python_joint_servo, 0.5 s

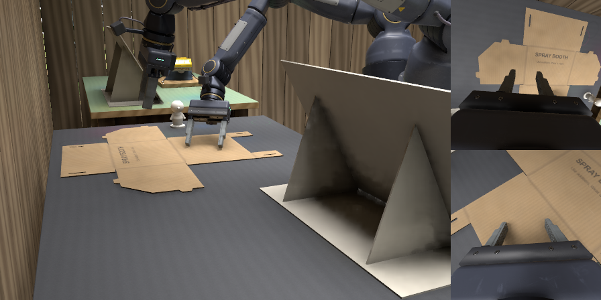R joints 4 73 3 72 34 32 68, 592 -17 18, 13 65 -75, 98 -20 0, 80. L joints 9 65 28 48 134 -61 38, 710 177 170, 25 -10 -96, 32 -93 18, 44. Torso joints 569. Base. Camera 522 1200 351, 1 -96 -28, -100 -1 0
right.servo_j([0.066, 1.273, 0.060, 1.263, 0.602, 0.567, 1.187])
right.gripper.move(0.080)
left.servo_j([0.152, 1.135, 0.481, 0.845, 2.345, -1.065, 0.667])
left.gripper.move(0.044)
torso.move(0.569)
base.move(0.000, 0.000, 0.000)

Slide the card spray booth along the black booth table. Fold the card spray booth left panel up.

right.servo_j([0.062, 1.285, 0.055, 1.256, 0.596, 0.567, 1.187])
left.servo_j([0.151, 1.135, 0.482, 0.840, 2.345, -1.069, 0.665])
left.gripper.move(0.000)
